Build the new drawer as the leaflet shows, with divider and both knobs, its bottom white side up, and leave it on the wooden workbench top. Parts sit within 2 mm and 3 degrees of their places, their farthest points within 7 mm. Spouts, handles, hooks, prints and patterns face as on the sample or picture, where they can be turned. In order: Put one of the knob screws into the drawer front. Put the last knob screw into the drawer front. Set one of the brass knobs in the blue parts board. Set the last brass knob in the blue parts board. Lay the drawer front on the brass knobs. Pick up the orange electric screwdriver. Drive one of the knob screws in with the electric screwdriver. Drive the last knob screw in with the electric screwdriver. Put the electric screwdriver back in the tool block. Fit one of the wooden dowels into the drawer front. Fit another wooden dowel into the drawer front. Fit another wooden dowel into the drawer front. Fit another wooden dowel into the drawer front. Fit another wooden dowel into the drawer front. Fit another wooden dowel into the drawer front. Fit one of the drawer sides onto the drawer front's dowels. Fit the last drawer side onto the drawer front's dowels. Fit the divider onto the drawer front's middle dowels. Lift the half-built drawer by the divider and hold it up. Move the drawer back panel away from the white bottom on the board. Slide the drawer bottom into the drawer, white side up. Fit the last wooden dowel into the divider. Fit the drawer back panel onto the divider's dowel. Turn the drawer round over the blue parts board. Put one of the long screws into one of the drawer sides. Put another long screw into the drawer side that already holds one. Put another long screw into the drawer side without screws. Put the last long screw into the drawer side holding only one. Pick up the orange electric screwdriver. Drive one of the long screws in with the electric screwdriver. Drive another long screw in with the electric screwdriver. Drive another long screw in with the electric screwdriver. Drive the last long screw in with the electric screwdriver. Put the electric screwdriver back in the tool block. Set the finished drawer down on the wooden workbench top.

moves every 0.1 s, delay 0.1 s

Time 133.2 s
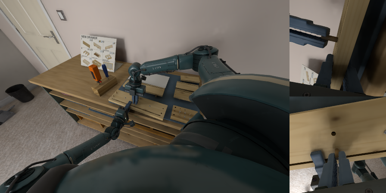C546 R486620354494599484594500466006e559545347 L478625359537500593500600500018e423586253 E460546

hold
hold
R500501500500500500510
R501501500500500500508
hold
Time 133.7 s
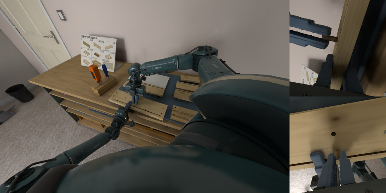C546 R486620354494599484594500466013e559545347 L478625358537500593500600500018e423586253 E460546

R500500501
hold
R500496501504500499500
R500493502509500497500
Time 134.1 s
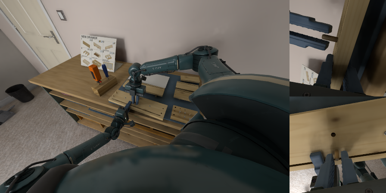C546 R486620354495599484594500466014e559545347 L478625358537500593500600500018e423586253 E460546

R501491502511500496500
R501492502510500496500
R500495502507500498500
hold
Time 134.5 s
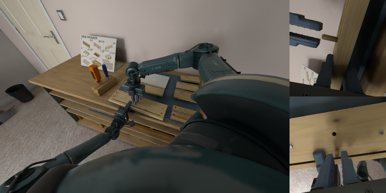C546 R486616355500600499594500466014e559543348 L478625359537500593500600500018e423586253 E460546

hold
hold
R500501500499500500486
hold
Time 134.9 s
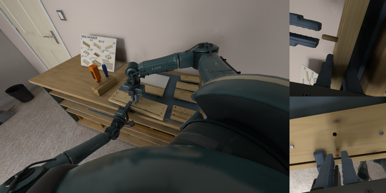C546 R486616355500600500594500466014e559542348 L478625358537500593500600500018e423586253 E460546

hold
hold
R500502500
R500505500
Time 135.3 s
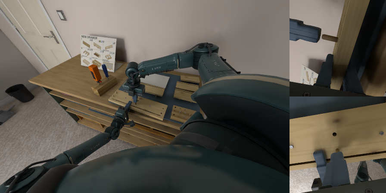C546 R486616355500600500594500466000e559543348 L478625358537500593500600500018e423586253 E460546

R501507500500500499500
R501508500
R502510500
R503511499
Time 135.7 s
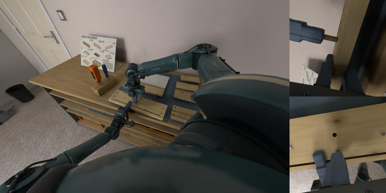C546 R486618355500600500594500466000e558543348 L478625359537500593500600500018e424586253 E460546

R503512499
R504512499499500498500
R504513499
R505515499
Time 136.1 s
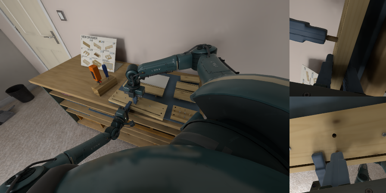C546 R486619355500600500594500466000e558544348 L478625359537500593500600500018e424586253 E460546

R505516499
hold
R505516499498501498500
hold
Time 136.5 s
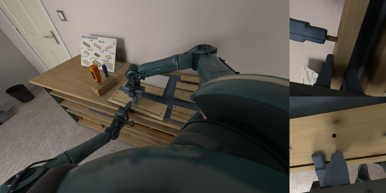C546 R486619355500600501594500466000e558544348 L478625359537499593500600501018e424586254 E460546

hold
R504508499
R503500499499499499500
R506490498499498500500e507491499
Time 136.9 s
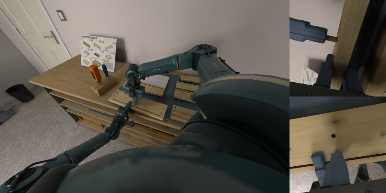C546 R487619355501600500594499465000e558544348 L478625359537500593500600500018e424586253 E460546

R512481497499496501520e514488497
R525485493499491501500
R539496488497486500500
R546502486496484500500
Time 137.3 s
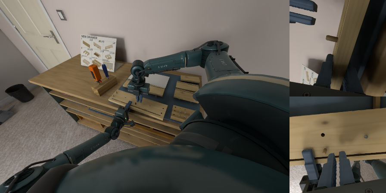C546 R495613352500600498597499475012e565540346 L478625358537500593500600500018e423586253 E460546

R548503485496484500500
R549503485497484499500
R550503485496483499500
R549503485496483500500
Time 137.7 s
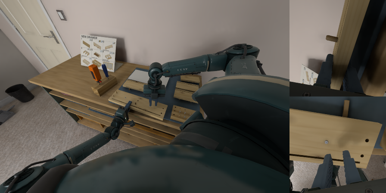C546 R516614345502600493600498499020e584540336 L478625358537500593500600500018e423586253 E460546

R548503485496483500500
R548503485496484499500
R548503485496484499500
R546503486497484500500
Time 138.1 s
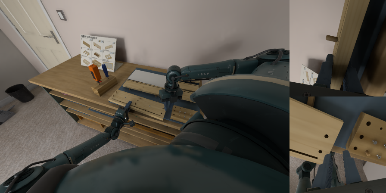C546 R537615338505599487597499524020e600539322 L478625358537500593500600500018e423586253 E460546

R541504487497486500500
R528508492498490499500e513498480
R514512496499495499500
R505509499499498500500
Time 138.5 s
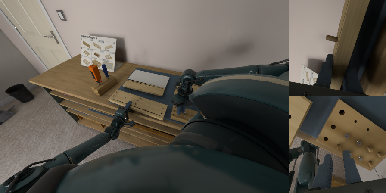C546 R552618333507599485591500541020e609537308 L478625359537500593500600500018e423586253 E460546

hold
hold
hold
hold
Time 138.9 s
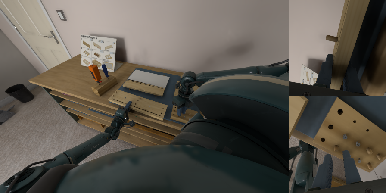C546 R553620333507598484591500542020e609537307 L478625358537500593500600500018e423586253 E460546

R499507501
R498513501
R499514501
R500511500
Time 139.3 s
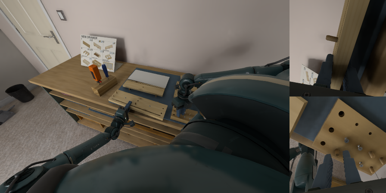C546 R553623333507598484591500542020e608537309 L478625358537500593500600500018e423586253 E460546

R500507500
hold
hold
R500500500500500500480
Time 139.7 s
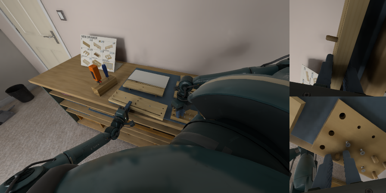C546 R553626333507598484591500542020e608537311 L478625358537500593500600500018e423586253 E460546

hold
hold
hold
hold
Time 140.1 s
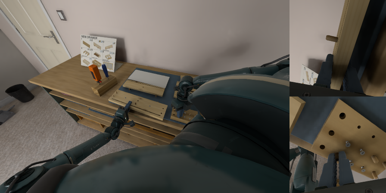C546 R553626333507598484591500542006e608537311 L478625358537500593500600500018e423586253 E460546

hold
R500491500
R499482501500501500500
R493478503500503500500
R485478507500505500500
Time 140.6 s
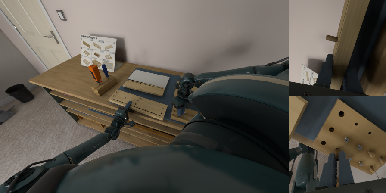C546 R552621333507598484591500541006e609537309 L478625359537500593500600500018e423586253 E460546

R471485513500510500500
R458492519500515500500
R451496522500517500500
R450497522500517500500
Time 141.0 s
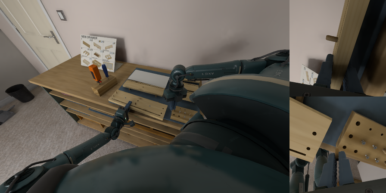C546 R538615340504599483597500524006e603538318 L478625358537500593500600500018e423586253 E460546

R450496522500517500500
R451496522500518500500e463501533
R451496522500518500500e459499530
R451496522500517500500e460498526
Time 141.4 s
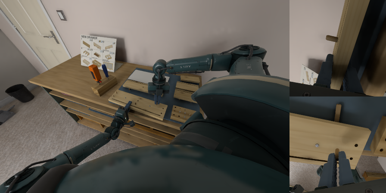C546 R516613350500598483600499498006e587540334 L478625358537500593500600500018e423586253 E460546

R450496522500517501500
R452497522500517501500
R459500519500515500500
R469504514500511500500
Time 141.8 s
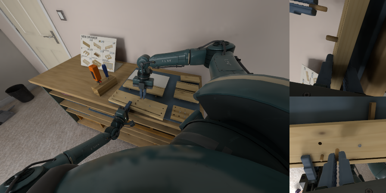C546 R495611359496598483596500473006e569540344 L478625358537500593500600500018e423586253 E460546

R483510508501506500500
R494514503
R499510501500501501500
hold
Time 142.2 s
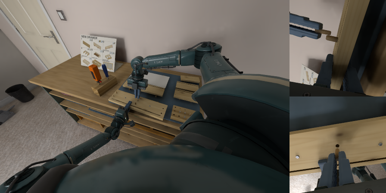C546 R489616362495599484594500465006e561542347 L478625358537500593500600500018e423586253 E460546

R500500501500500500500
hold
R501501500
R501504500
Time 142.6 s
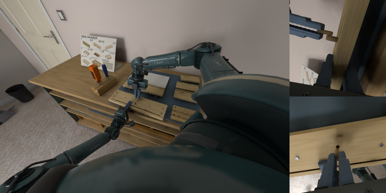C546 R489616362494599484594500465006e560542347 L478625358537500593500600500018e423586253 E460546

R502506501
R501507500
R500507499
R499508499
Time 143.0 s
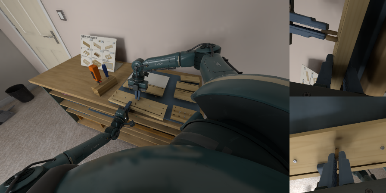C546 R489618362494599484594500465006e561543347 L478625358537500593500600500018e423586253 E460546

R499508500
R500506500
hold
hold
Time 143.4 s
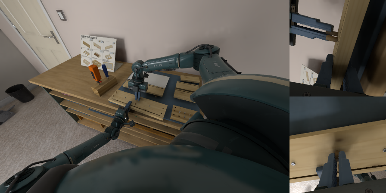C546 R489620362494599484594500465006e560544347 L478625359537500593500600500018e423586253 E460546

hold
R500502500500499500510
R500502500500499500508
hold
hold
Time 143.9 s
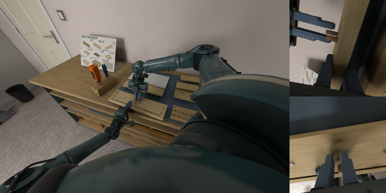C546 R489621362494599484594500466014e560544347 L478625358537500593500600500018e423586253 E460546

R500497500502500499500
R500493501507500498500
R500491502510500497500
R500490502511500496500
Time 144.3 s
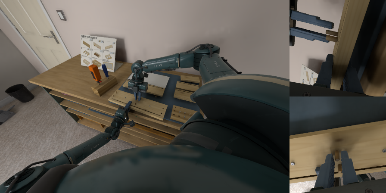C546 R489620362496599488594500466014e560543347 L478625358537500593500600500018e423586253 E460546

R501492501509500497500
R501496500504500498500
hold
hold
